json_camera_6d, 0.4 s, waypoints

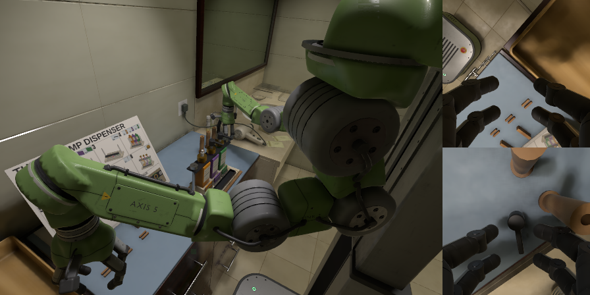R 17 -57 1201, -10 85 51, -39 -51 77, 36, tips 19 -26 147, 18 26 146, -18 27 146, -18 -26 146. L -244 256 443, -9 85 53, -97 4 -23, 36, tips 18 26 146, 18 -27 146, -18 -25 146, -18 26 146. Base. Camera 650, 8 -85 -52
{"right": {"position": [0.017, -0.057, 1.201], "rotation": [-0.917, 0.116, -0.382, -0.385, -0.508, 0.770], "gripper": 0.036, "thumb": [0.019, -0.026, 0.147], "index": [0.018, 0.026, 0.146], "middle": [-0.018, 0.027, 0.146], "ring": [-0.018, -0.026, 0.146]}, "left": {"position": [-0.244, 0.256, 0.443], "rotation": [0.218, 0.532, -0.818, -0.972, 0.043, -0.231], "gripper": 0.036, "thumb": [0.018, 0.026, 0.146], "index": [0.018, -0.027, 0.146], "middle": [-0.018, -0.025, 0.146], "ring": [-0.018, 0.026, 0.146]}, "base": [0.000, 0.000, 0.000]}

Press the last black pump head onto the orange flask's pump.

{"right": {"position": [0.015, -0.027, 1.220], "rotation": [-0.917, 0.116, -0.383, -0.386, -0.508, 0.770], "gripper": 0.037, "thumb": [0.018, -0.026, 0.147], "index": [0.018, 0.026, 0.146], "middle": [-0.018, 0.027, 0.146], "ring": [-0.018, -0.026, 0.146]}, "left": {"position": [-0.244, 0.256, 0.443], "rotation": [0.218, 0.532, -0.818, -0.972, 0.043, -0.231], "gripper": 0.036, "thumb": [0.018, 0.026, 0.146], "index": [0.018, -0.027, 0.146], "middle": [-0.018, -0.026, 0.146], "ring": [-0.018, 0.026, 0.146]}, "base": [0.000, 0.000, 0.000]}
